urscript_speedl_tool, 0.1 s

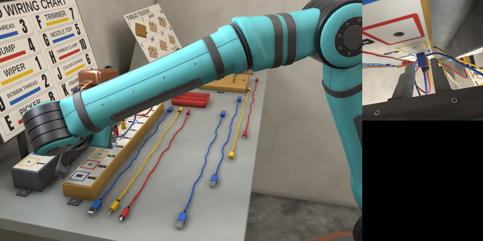R -181 393 773, 23 50 83, -96 0 27, 28. Base. Camera 455, 0 41 91, 100 0 0

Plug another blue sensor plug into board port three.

speedl(in_tool([0.002, -0.002, -0.005, -0.01, 0.05, 0.01]), a=5)
rq_move(191)
set_base([0.000, 0.000, 0.00])
